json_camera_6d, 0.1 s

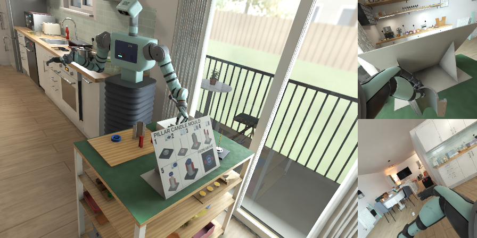R -803 -362 1419, 30 62 -72, -92 -1 -39, 81, tips 13 -10 103, 18 89 104, 3 90 105. L -7 41 1224, -49 87 -1, -75 -42 51, 0, tips 12 -34 105, 20 -46 106, 5 -46 106. Base. Camera 723, 16 -90 -42
{"right": {"position": [-0.803, -0.362, 1.419], "rotation": [0.249, -0.786, -0.567, -0.920, -0.008, -0.393], "gripper": 0.081, "thumb": [0.013, -0.010, 0.103], "index": [0.018, 0.089, 0.104], "middle": [0.003, 0.090, 0.105]}, "left": {"position": [-0.007, 0.041, 1.224], "rotation": [-0.436, -0.255, -0.863, -0.753, -0.422, 0.505], "gripper": 0.000, "thumb": [0.012, -0.034, 0.105], "index": [0.020, -0.046, 0.106], "middle": [0.005, -0.046, 0.106]}, "base": [0.000, 0.000, 0.000]}

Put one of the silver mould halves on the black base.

{"right": {"position": [-0.803, -0.362, 1.419], "rotation": [0.247, -0.786, -0.566, -0.920, -0.007, -0.392], "gripper": 0.081, "thumb": [0.013, -0.010, 0.103], "index": [0.018, 0.089, 0.104], "middle": [0.003, 0.090, 0.105]}, "left": {"position": [0.040, 0.036, 1.247], "rotation": [-0.377, -0.217, -0.901, -0.803, -0.407, 0.434], "gripper": 0.000, "thumb": [0.014, -0.041, 0.103], "index": [0.019, -0.043, 0.105], "middle": [0.005, -0.041, 0.104]}, "base": [0.000, 0.000, -0.001]}
